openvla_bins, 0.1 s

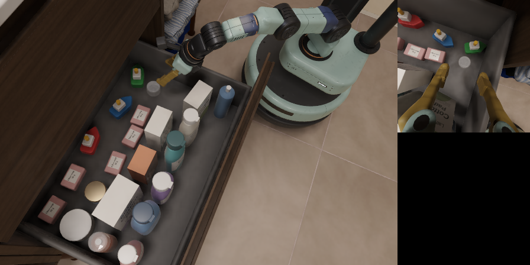R -94 -180 900, -58 22 79, 30 -84 45, 60. Camera 915, 9 -37 -93

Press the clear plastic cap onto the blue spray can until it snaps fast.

123 131 139 129 127 128 154
